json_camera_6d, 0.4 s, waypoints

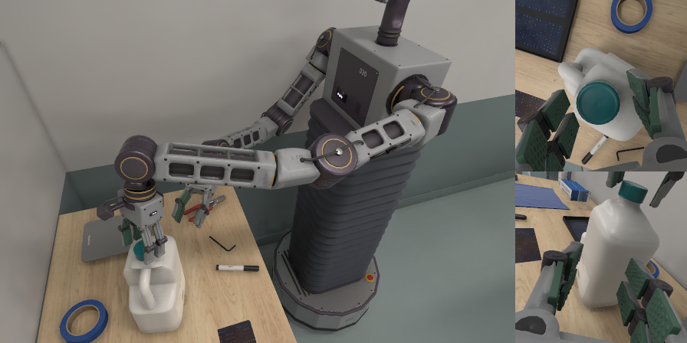R -197 130 878, -27 85 -46, -96 -21 19, 52. L -266 171 719, -14 85 51, -80 -40 45, 68. Camera 882, 3 -76 -65
{"right": {"position": [-0.197, 0.130, 0.878], "rotation": [-0.063, -0.491, -0.869, -0.961, -0.206, 0.186], "gripper": 0.052}, "left": {"position": [-0.266, 0.171, 0.719], "rotation": [-0.584, 0.340, -0.737, -0.799, -0.400, 0.448], "gripper": 0.068}}

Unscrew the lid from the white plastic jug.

{"right": {"position": [-0.197, 0.131, 0.877], "rotation": [-0.071, -0.489, -0.869, -0.961, -0.202, 0.192], "gripper": 0.052}, "left": {"position": [-0.265, 0.174, 0.719], "rotation": [-0.581, 0.329, -0.744, -0.800, -0.399, 0.449], "gripper": 0.068}}
